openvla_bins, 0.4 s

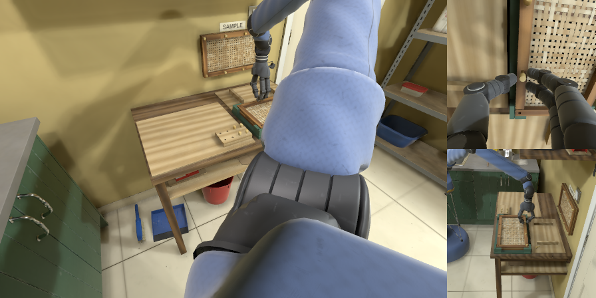R 188 -285 1060, 4 77 64, 44 56 -70, 17, tips 0 -21 176, 15 19 178, -15 19 178. Base. Head -63 42. Camera 582, 0 -74 -67

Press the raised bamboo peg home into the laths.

136 122 111 135 123 132 28 128 128 128 128 128 128 128 128 128 128 128 128 128 128
